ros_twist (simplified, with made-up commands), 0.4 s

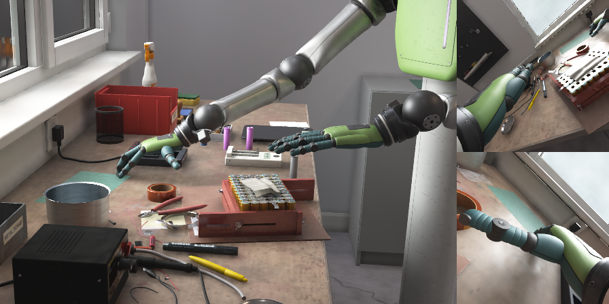R 775 -255 -9, 30 -11 -95, 89 -33 32, 91, tips 123 4 33, 21 109 123, 4 111 124, -13 107 122, -29 103 103. L 671 299 145, 36 -20 -91, -78 47 -41, 30, tips 55 -104 75, 27 -143 97, 4 -154 102, -17 -145 97, -40 -123 85. Camera 1429 1231 529, -50 -82 -27, -86 51 3

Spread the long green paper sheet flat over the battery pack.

right_twist: {linear: {x: -0.081, y: 0.113, z: 0.007}, angular: {x: 0.14, y: 0.23, z: -0.61}}
right_gripper: {position: 0.078}
right_thumb: {thumb_x: 0.000, thumb_y: 0.000, thumb_z: 0.000}
right_index: {index_x: 0.000, index_y: 0.000, index_z: 0.000}
right_middle: {middle_x: 0.000, middle_y: 0.000, middle_z: 0.000}
right_ring: {ring_x: 0.000, ring_y: 0.000, ring_z: 0.000}
right_little: {little_x: 0.000, little_y: 0.000, little_z: 0.000}
left_twist: {linear: {x: 0.000, y: 0.000, z: 0.000}, angular: {x: 0.00, y: 0.00, z: 0.00}}
left_gripper: {position: 0.029}
left_thumb: {thumb_x: 0.000, thumb_y: 0.000, thumb_z: 0.000}
left_index: {index_x: 0.000, index_y: 0.000, index_z: 0.000}
left_middle: {middle_x: 0.000, middle_y: 0.000, middle_z: 0.000}
left_ring: {ring_x: 0.000, ring_y: 0.000, ring_z: 0.000}
left_little: {little_x: 0.000, little_y: 0.000, little_z: 0.000}
